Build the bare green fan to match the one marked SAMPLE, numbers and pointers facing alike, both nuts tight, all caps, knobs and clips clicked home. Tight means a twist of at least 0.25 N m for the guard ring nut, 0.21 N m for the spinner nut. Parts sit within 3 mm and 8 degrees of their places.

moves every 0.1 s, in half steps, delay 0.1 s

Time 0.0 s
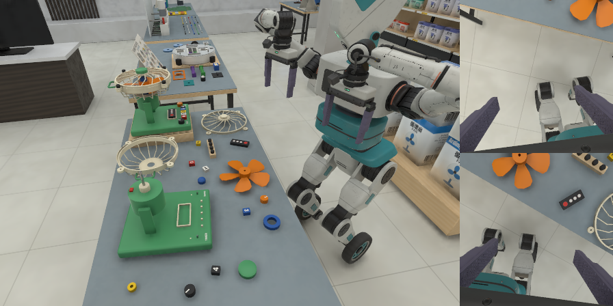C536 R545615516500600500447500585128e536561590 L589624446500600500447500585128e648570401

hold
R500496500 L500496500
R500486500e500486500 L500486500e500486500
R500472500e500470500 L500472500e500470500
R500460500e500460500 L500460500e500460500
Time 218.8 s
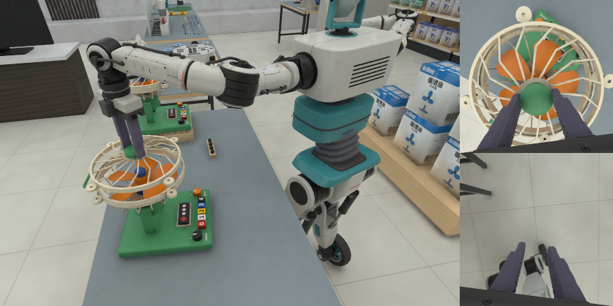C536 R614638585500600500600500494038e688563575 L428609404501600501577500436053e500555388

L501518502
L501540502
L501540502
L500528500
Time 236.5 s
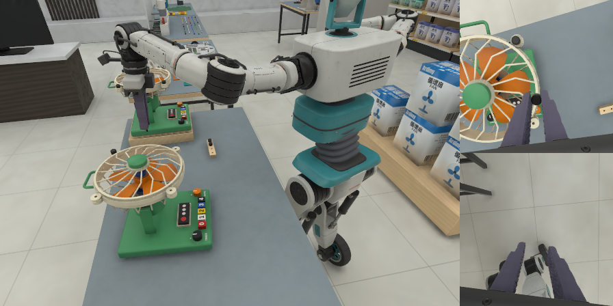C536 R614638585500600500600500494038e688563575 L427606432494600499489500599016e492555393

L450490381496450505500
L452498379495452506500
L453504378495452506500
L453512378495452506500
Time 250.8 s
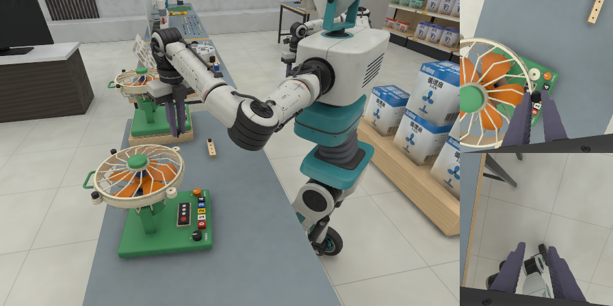C536 R574638584500600500596500529038e647563601 L455607417495600507575499566016e513567366

L501500368489482491500e565428484
L502504374491482494500e563430491
L502520394496486498500e550460493
L501540420498490501500
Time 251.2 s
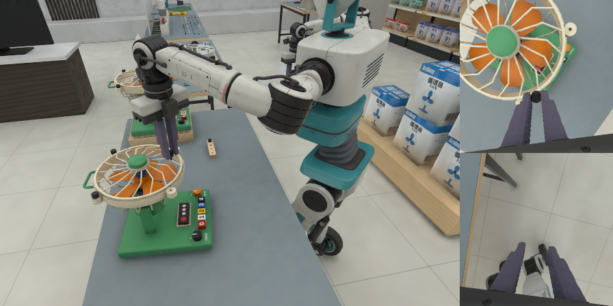C536 R574638584500600500596500529038e647563601 L455607389500600500566500575016e525554363

L500544456
L499534486
L500518500
hold
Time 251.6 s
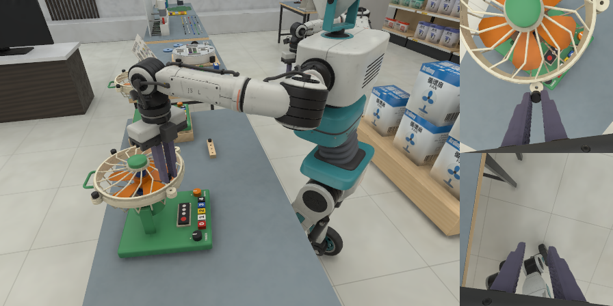C536 R574638584500600500596500529038e647563601 L455615381500600500564500577016e528554362

hold
hold
L500514503
L500528503500498497500
L500530500
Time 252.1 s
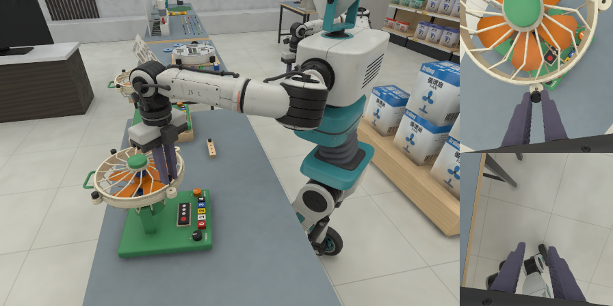C536 R574638584500600500596500529038e647563601 L455618382500600500564500577016e528555362

L500524500500500500500
L500526500
L500530500
L500528500
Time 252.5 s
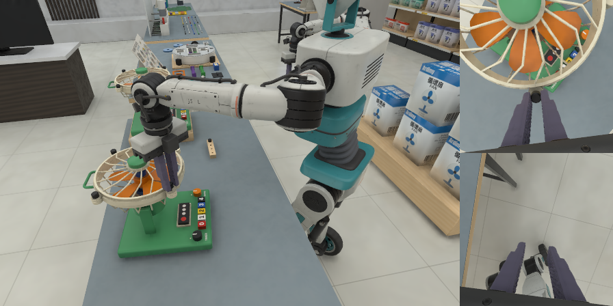C536 R574638584500600500596500529038e647563601 L455624382500600500563500577016e528555362

L500518500
L498518501
hold
hold
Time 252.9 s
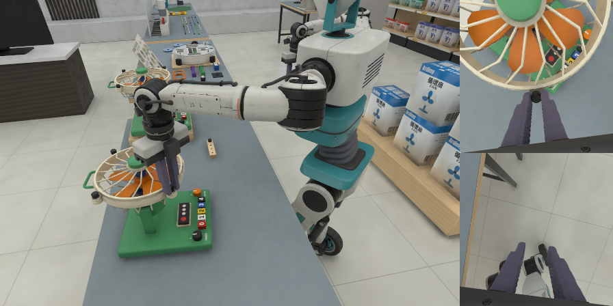C536 R574638584500600500596500529038e647563601 L455625381500600500563500578016e528555362

L500506500
L500496500
L500494500
hold
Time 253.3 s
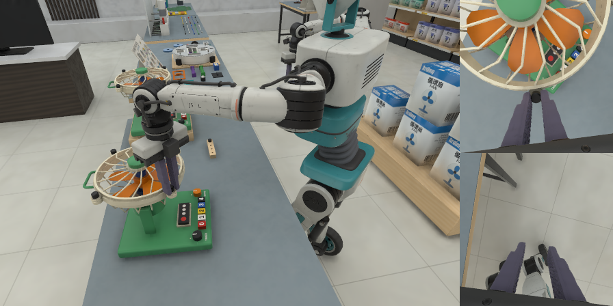C536 R574638584500600500596500529038e647564601 L455625382501600500563500577016e528555362

L498494501
L498496501
hold
hold
L498496501500500500510
L498496501500500500509
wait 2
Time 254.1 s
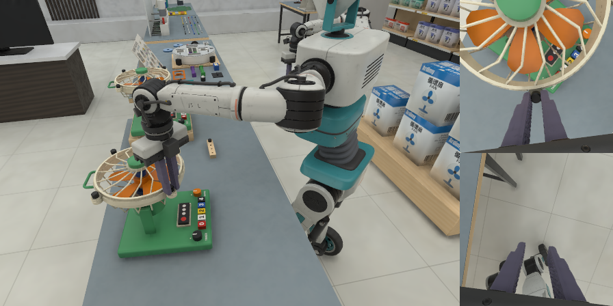C536 R574638584500600500596500529038e647563601 L455625382500600500563500577024e527555362

hold
hold
L502490499
L502470499
L502448513500502500500
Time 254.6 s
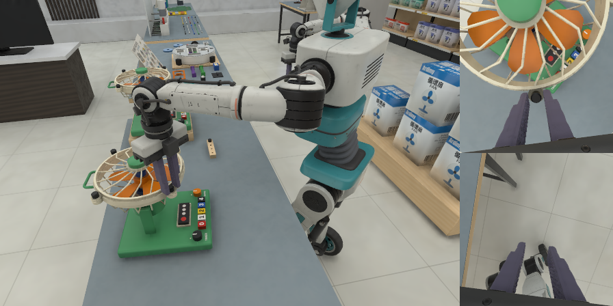C536 R574638584500600500596500529038e647563601 L455624382501600500563500577025e528555362

L504434539500504500500
L506444572500508500507
L508472603500512500500
L510494619500514500500
